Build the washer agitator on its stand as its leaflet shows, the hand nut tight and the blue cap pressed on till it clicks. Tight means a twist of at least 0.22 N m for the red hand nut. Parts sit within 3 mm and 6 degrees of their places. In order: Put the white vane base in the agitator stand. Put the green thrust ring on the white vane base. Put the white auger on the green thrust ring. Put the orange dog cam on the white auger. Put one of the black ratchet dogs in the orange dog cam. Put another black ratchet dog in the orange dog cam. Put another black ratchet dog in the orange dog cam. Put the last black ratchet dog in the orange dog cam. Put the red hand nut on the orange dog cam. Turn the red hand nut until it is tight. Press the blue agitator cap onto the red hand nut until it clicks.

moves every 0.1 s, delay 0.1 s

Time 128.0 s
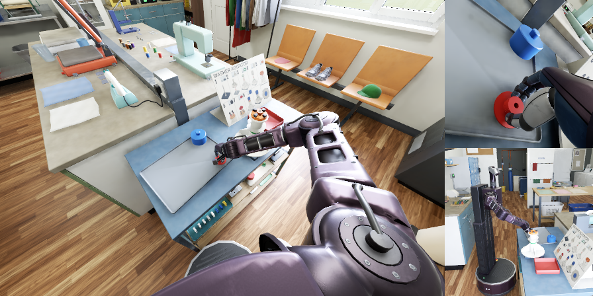C552 R495651353500600500456500590023t512520604i520555605m505556605r492534554l482533549e562572319 E478551

R499486499r500500498l500500498
R502472501r500500498l500500498
R507457503500499500500t502514497r500500498l500500498e515471499
R514446508500497499500m500493498r500500498e521463496
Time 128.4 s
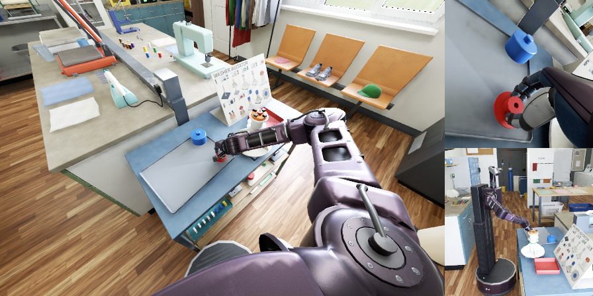C552 R496644354500600500456500590023t512520604i521555606m505555605r492534551l482533546e564569319 E478551

R524441513500496499500t502516496i498490497r500500498l500500498e528460490
R531440517500495500500t502518495m500492497r500500498
R534439520500494500500i498489497l500501498
R535439520500494500500r500501499
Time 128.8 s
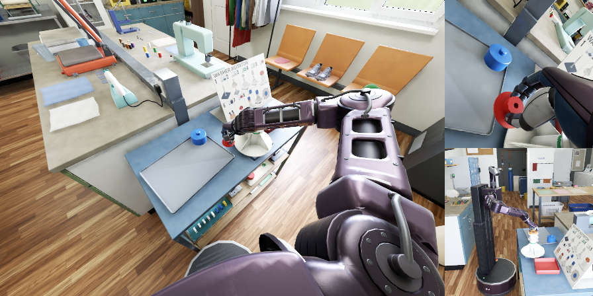C552 R506621360500600501450500587022t512520604i521554606m505555605r492533549l482533544e574554315 E478551

R535439521500494500500
R536441521499493500500
R538443523499493499500t503519495r499501499l500501499
R542456524500492499500
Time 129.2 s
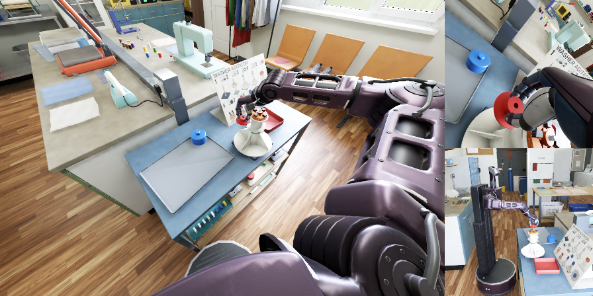C552 R521597369500600500443500582022t512520604i521554606m505555605r492534548l482534543e585545307 E478551

R546474527500492500500e505496495
R540496523500493500500
R522515514r500501499
R507521504
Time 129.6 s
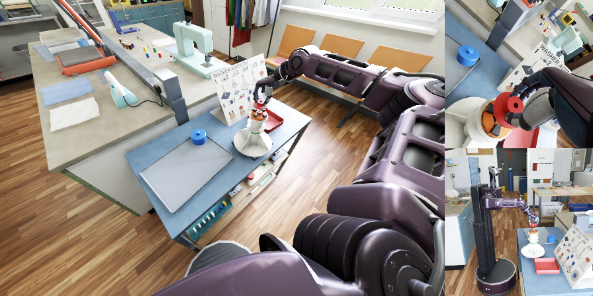C552 R537589378499600500435500576022t513520604i521554606m505555605r491535547l482535542e587543304 E478551

R500512500
hold
hold
hold
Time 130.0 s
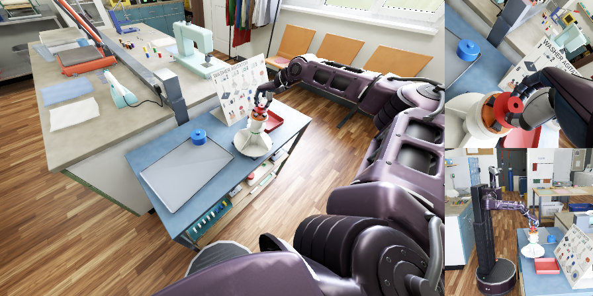C552 R538593379500600500435500576022t513520604i521554606m505555605r491536547l482535542e587545305 E478551

R499500500500499502500
R498500500500499504500
R499500500
hold
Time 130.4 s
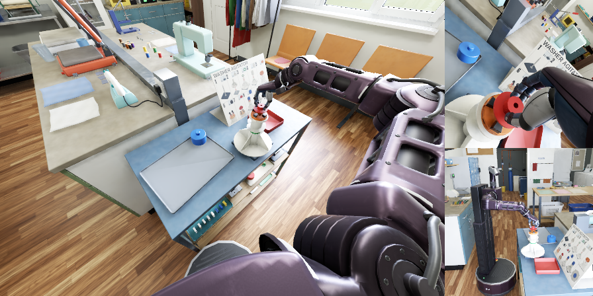C552 R538594379497600500434498575022t513520604i521554606m505555605r491536547l482535542e587546305 E478551

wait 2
R499500499
R499501499
R499504499
R499507499
